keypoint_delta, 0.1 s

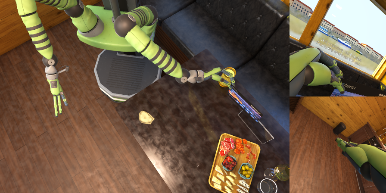R -595 1296 555, -25 96 -9, 18 -5 -98, 31, tips 63 122 85, 27 162 112, 4 174 119. L 374 1116 515, 77 37 -52, -62 27 -73, 0, tips 15 -36 146, 23 -49 143, 6 -49 144. Camera 1417, -5 92 39, 100 6 0

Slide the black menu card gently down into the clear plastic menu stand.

R500500500501499496500500504t500500500i500499500m500499500 L564498491495501494496504495t501490499i499505498m500504498
